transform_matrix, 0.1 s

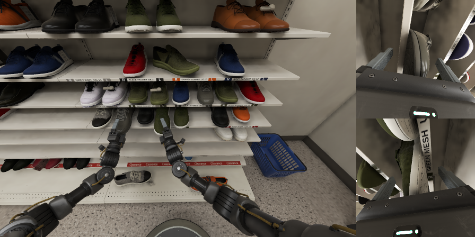R 656 95 728, 92 38 12, 11 5 -99, 109. L 655 358 726, 99 2 17, -17 0 99, 110. Base. Head 0 42. Camera 135 0 1264, 74 0 -67, 0 -100 0
right matrix: 0.378 0.111 0.919 0.656 -0.926 0.047 0.375 0.095 -0.001 -0.993 0.120 0.728; gripper: 0.109
left matrix: -0.020 -0.171 0.985 0.655 1.000 -0.004 0.019 0.358 0.001 0.985 0.171 0.726; gripper: 0.110
base: 0.000 0.000 0.000
head: -0.001 0.733

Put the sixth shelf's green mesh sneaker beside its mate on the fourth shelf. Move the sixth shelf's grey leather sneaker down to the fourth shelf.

right matrix: 0.378 0.109 0.920 0.657 -0.926 0.046 0.375 0.095 -0.001 -0.993 0.118 0.728
left matrix: -0.020 -0.173 0.985 0.655 1.000 -0.005 0.019 0.358 0.002 0.985 0.173 0.726
head: 0.000 0.733
